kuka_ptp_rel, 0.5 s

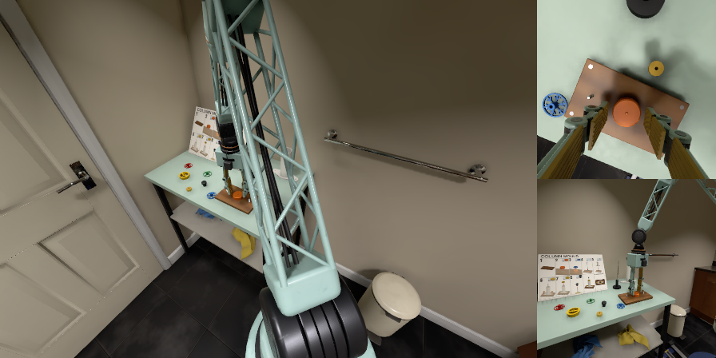R joints 39 38 119 0 23 35, 544 -413 59, 0 0 -100, -96 -29 0, 63. Torso joints 160. Camera 24 138 740, 41 -66 -63, -85 -53 0

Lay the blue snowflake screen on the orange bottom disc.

PTP_REL {A1 -2.68, A2 -2.65, A3 -2.87, A4 0.08, A5 5.11, A6 -15.96}
